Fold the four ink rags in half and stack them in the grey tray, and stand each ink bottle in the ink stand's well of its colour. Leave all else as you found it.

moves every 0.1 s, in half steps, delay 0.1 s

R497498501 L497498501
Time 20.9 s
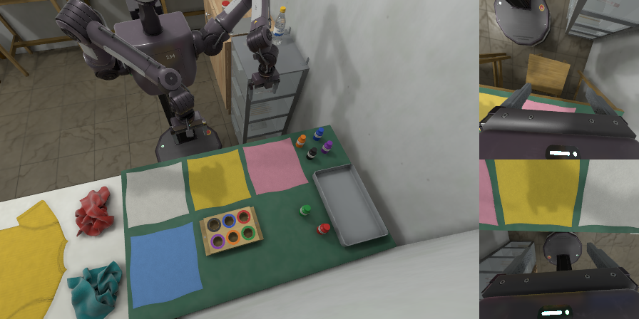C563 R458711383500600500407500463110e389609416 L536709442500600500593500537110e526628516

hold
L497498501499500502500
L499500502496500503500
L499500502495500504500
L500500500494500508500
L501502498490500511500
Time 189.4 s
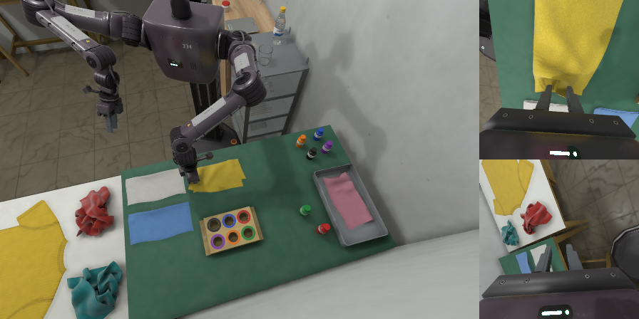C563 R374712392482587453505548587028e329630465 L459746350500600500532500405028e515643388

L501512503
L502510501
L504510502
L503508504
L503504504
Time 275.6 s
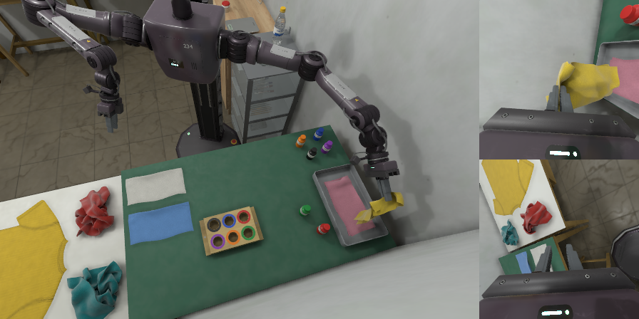C563 R374712392482587453505548587028e329630465 L634689306521538410496592538003e577659433

L508510463486498497500
L504508475489500499500
L501500489
hold
hold
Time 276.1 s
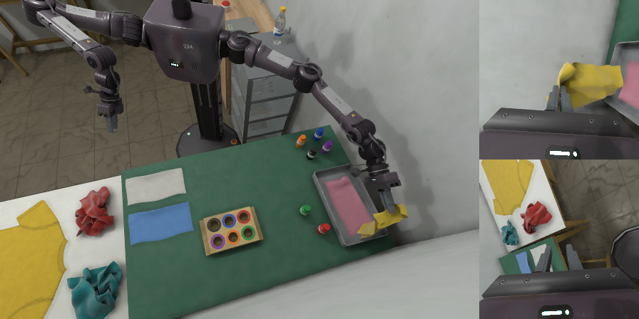C563 R374712392482587453505548587028e329630465 L636692299522531407496595530003e573663425

hold
hold
hold
hold
L495496504
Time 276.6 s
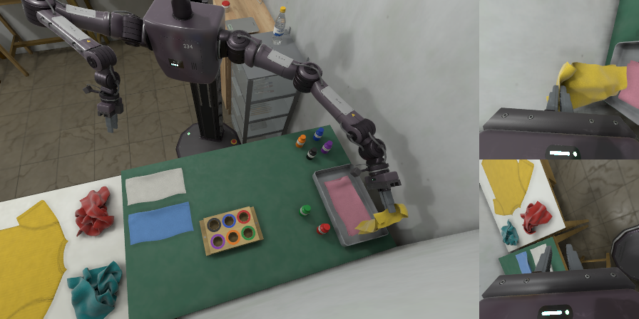C563 R374712392482587453505548587028e329630465 L636692299522531407496595531003e573663425

hold
hold
hold
hold
hold
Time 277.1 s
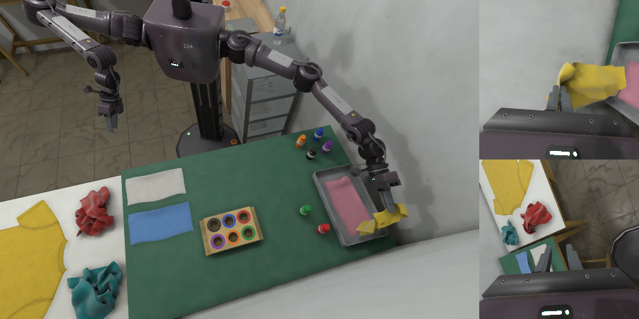C563 R374712392482587453505548587028e329630465 L635691300522531407496595531003e573663425

hold
L496496503
hold
hold
hold
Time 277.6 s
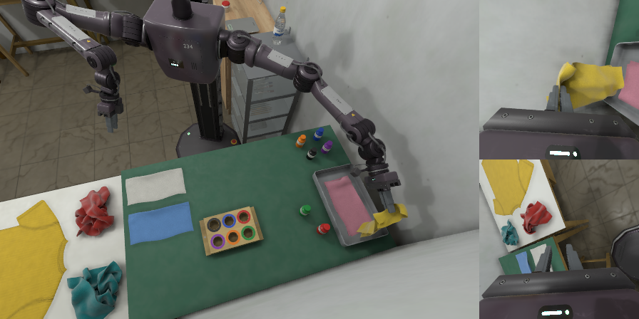C563 R374712392482587453505548587028e329630465 L635691299522531407496595531003e573663425

hold
hold
hold
hold
hold
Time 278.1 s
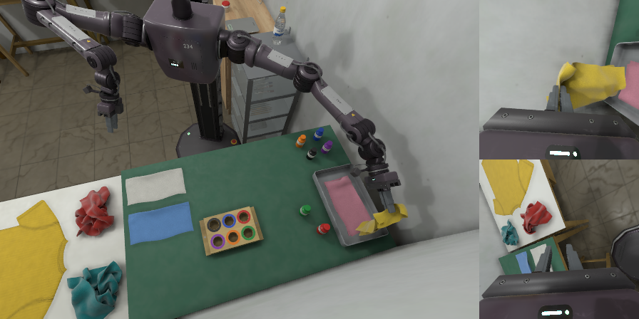C563 R374712392482587453505548587028e329630465 L635691299522531407496595531003e573663425

hold
hold
L498502499
L498506495499500497500
L498512490497500496500
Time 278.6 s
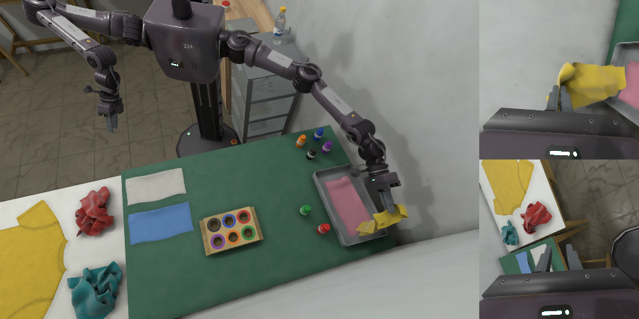C563 R374712392482587453505548587028e329630465 L635692298522530407497595530003e572664423

L499518488497500496500
L498522490e469524456
L496524495
L494530508504500502500
L493522521508500502500
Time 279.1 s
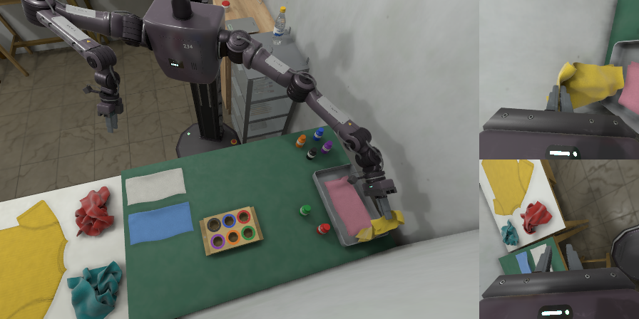C563 R374712391482587453505548587028e329630465 L635700296522530407498595531003e567668417

L491516529510500503500e518504530
L489512533510500503500e519506533
L488514532511500501500e518506530
L490516531512500502500e513502523
L491518529512500504500e510500516
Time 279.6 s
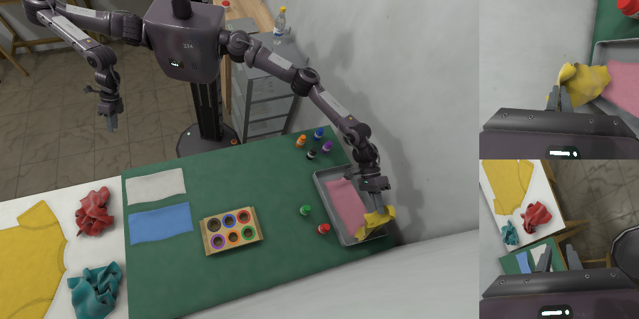C563 R374712392482587453505548587028e329630465 L634705303522540411496591540003e573669426

L491518527512500504500e507498513
L490518528514500503500
L491518529514500503500
L491520529512500504500
L492520528512500504500
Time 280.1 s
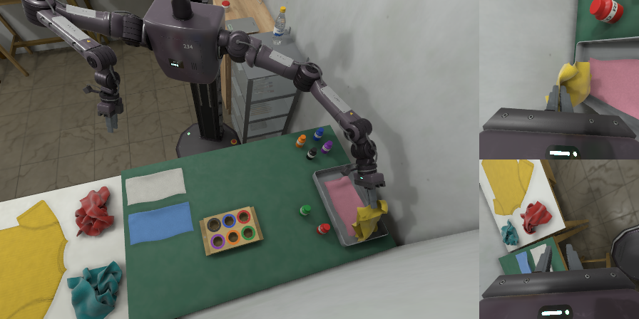C563 R374712392482587453505548587028e329630465 L632711310520551417493586551003e575667431

L492520528514500503500
L491520527514500503500
L490520528512500504500
L491520529512500504500
L492520528512500502500
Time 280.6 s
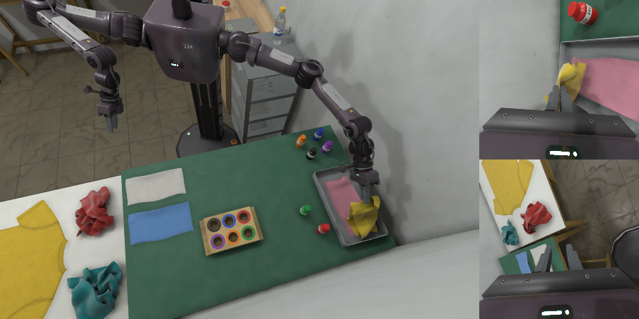C563 R374712392482587453505548587028e329630465 L630717317519562424490579561003e577666434

L491520527512500502500
L491520527512500504500
L492520528512500504500
L492520528512500502500
L492520528512500502500
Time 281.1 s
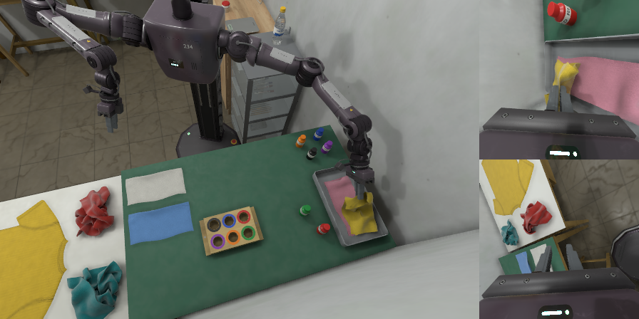C563 R374712392482587453505548587028e329630465 L629723323517571431488571570003e577665435

L492520528510500503500
L492522528510500503500
L491520527512500502500
L491520527512500502500
L491520527510500503500
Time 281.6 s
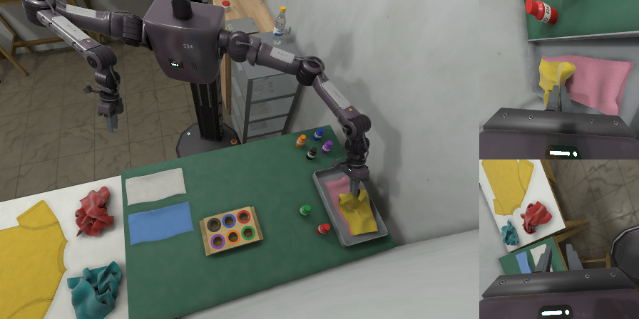C563 R374712392482587453505548587028e329630465 L627730330515578439487563577003e577665436

L492520528510500503500
L494518529512500504500
L492520528512500504500
L491520527508500502500
L491522525508500502500
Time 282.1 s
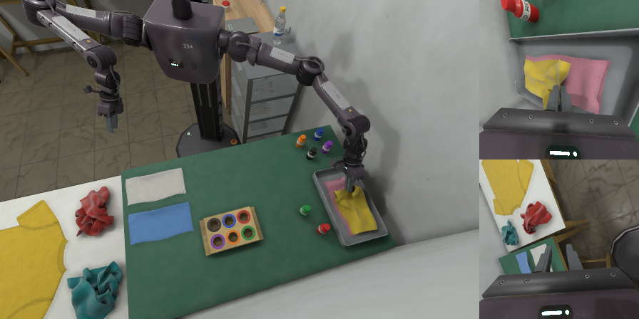C563 R374712392482587453505548587028e329630465 L625736336513584447485555582003e578665437

L493520526506500501500
L491520522506500501500
L494516520
L494512515504500502500
hold
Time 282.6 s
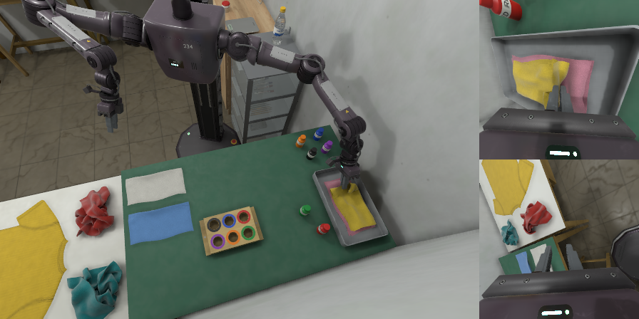C563 R374712392482587453505548587028e329630465 L624742341512586451485550585003e578665438

L497500505
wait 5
L498496504
hold
hold
hold
L498498504501500498513
hold
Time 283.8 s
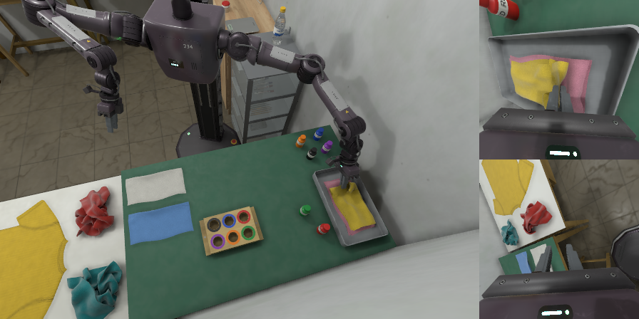C563 R374712392482587453505548587028e329630465 L624742341512587451484550585003e578665438

hold
hold
hold
hold
hold
hold
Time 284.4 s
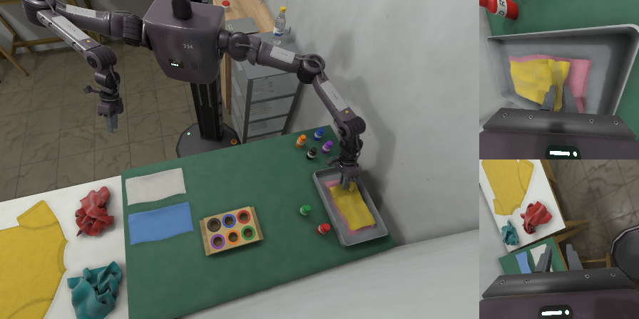C563 R374712392482587453505548587028e329630465 L624742341512587452485550585016e578665438

L499496502498500499516
L499494497
L500494496500500500500
hold
Le497512492
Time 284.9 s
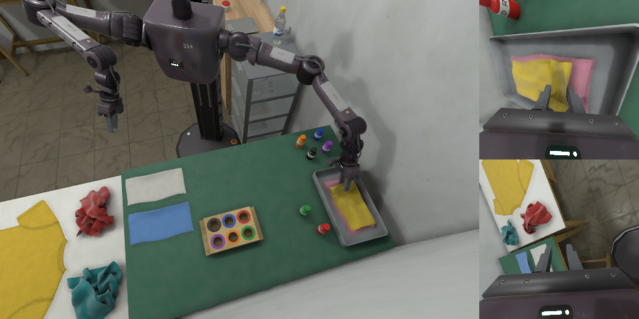C563 R374712392482587453505548587028e329630465 L625742340512587451485550585032e578665437

Le497516496
Le497518496
Le496522495
hold
Le495522497
